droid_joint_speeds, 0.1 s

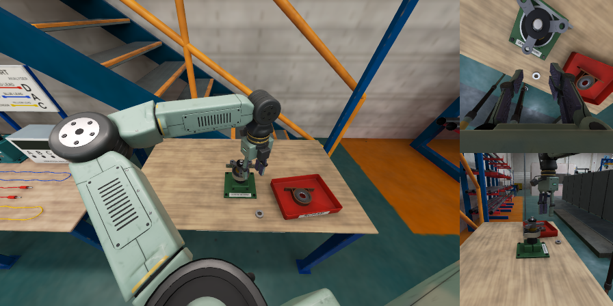R joints -30 110 78 121 67 90 -101, 546 -225 181, 0 0 -100, 13 -99 0, 49. Torso joints 590. Base. Camera 234 -28 602, 69 -25 -68, -34 -94 0

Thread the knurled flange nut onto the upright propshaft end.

[0.11, -0.25, 0.03, 0.40, 0.20, -0.03, -1.24, 0.59, 0.007, 0.000, 0.000, 0.00]
